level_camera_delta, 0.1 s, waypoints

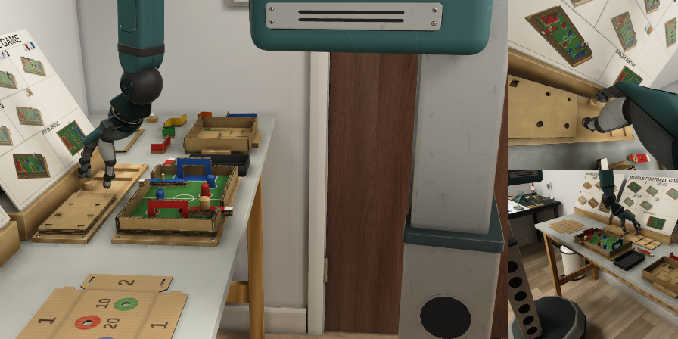R -308 423 1157, 0 100 0, -80 0 60, 60, tips 18 40 124, 22 114 121, 4 116 124. Base. Camera 463, -1 33 94, 100 2 0

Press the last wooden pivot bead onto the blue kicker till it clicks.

R497506501500499500501t500500499i500503498m500500500 B500500500
